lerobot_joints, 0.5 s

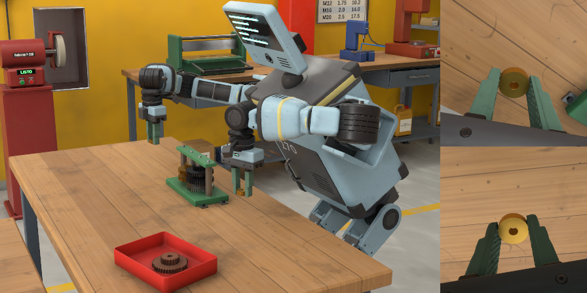R joints 131 51 -82 102 -81 103 -134, 512 -269 109, 1 0 -100, -12 99 0, 31. L joints 150 53 -108 116 -73 87 82, 453 246 81, -2 1 -100, 37 -93 -1, 31. Torso joints 331. Base. Camera 1216 1617 643, -44 -86 -27, -89 45 0
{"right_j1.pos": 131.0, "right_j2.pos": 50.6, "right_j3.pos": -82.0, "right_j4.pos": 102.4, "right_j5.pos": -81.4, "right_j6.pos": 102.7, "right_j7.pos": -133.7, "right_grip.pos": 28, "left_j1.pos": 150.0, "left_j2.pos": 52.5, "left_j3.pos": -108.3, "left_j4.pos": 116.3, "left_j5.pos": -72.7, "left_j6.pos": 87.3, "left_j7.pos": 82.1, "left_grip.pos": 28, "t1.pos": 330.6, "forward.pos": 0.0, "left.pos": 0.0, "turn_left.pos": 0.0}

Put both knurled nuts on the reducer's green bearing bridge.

{"right_j1.pos": 140.2, "right_j2.pos": 36.3, "right_j3.pos": -84.1, "right_j4.pos": 100.7, "right_j5.pos": -72.2, "right_j6.pos": 102.9, "right_j7.pos": -130.7, "right_grip.pos": 0, "left_j1.pos": 153.0, "left_j2.pos": 42.1, "left_j3.pos": -103.7, "left_j4.pos": 109.9, "left_j5.pos": -65.9, "left_j6.pos": 89.8, "left_j7.pos": 108.2, "left_grip.pos": 0, "t1.pos": 328.7, "forward.pos": 0.1, "left.pos": 0.0, "turn_left.pos": 0.0}
